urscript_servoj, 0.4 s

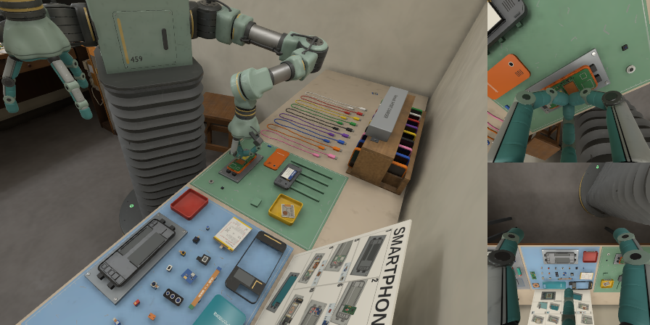R joints 107 48 -74 117 -120 141 110, 390 -229 314, 0 0 -100, 0 100 0, 142, tips 0 -82 147, 71 41 147, -71 41 147. L joints 81 45 -94 123 -133 103 -15, 403 189 50, 0 0 -100, 48 -88 0, 0, tips 0 8 133, 7 -4 133, -8 -5 133. Torso joints 344. Base. Camera 981 -130 584, -66 38 -65, 45 89 6
servoj([1.8612, 0.8459, -1.2907, 2.0499, -2.1012, 2.4537, 1.9251]) # right
rq_move(0) # right
set_thumb([0.000, -0.082, 0.147]) # right
set_index([0.071, 0.041, 0.147]) # right
set_middle([-0.071, 0.041, 0.147]) # right
servoj([1.4070, 0.7873, -1.6330, 2.1453, -2.3255, 1.7894, -0.2539]) # left
rq_move(254) # left
set_thumb([0.000, 0.008, 0.133]) # left
set_index([0.007, -0.004, 0.133]) # left
set_middle([-0.008, -0.005, 0.133]) # left
set_torso([0.344])
set_base([0.000, 0.000, 0.0000])

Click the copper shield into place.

servoj([1.3592, 0.7693, -1.6456, 2.1158, -2.3621, 1.7582, -0.2239]) # left
rq_move(255) # left
set_thumb([0.000, 0.004, 0.131]) # left
set_index([0.003, -0.001, 0.131]) # left
set_middle([-0.003, -0.002, 0.130]) # left
set_base([0.000, 0.000, -0.0003])
